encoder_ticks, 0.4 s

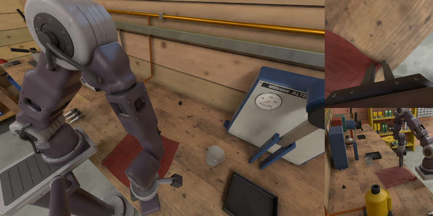R joints 58 42 -8 121 18 18 -50, 213 -312 13, 0 1 -100, -53 -85 -1, 23. Camera 172 -406 531, 55 48 -69, 66 -75 0
2710,2526,1955,3426,2254,2257,1482,23

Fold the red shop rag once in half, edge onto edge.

2700,2528,1955,3434,2258,2247,1487,9
